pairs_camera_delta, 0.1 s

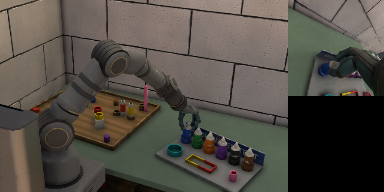R 166 118 1499, -4 90 44, 94 -11 31, 24, tips 13 21 104, 20 58 105, 5 58 105. Base. Camera 1692, 2 -90 -44

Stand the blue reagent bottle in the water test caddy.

position x=+0 y=+9 z=+4 rotation rx=+0.0 ry=+0.0 rz=-0.1 grip=-15 thumb thumb_x=+1 thumb_y=+10 thumb_z=-3 index index_x=-1 index_y=-5 index_z=-1 middle middle_x=+0 middle_y=-4 middle_z=-1 | base forward=+0 left=+0 turn_left=+0.0
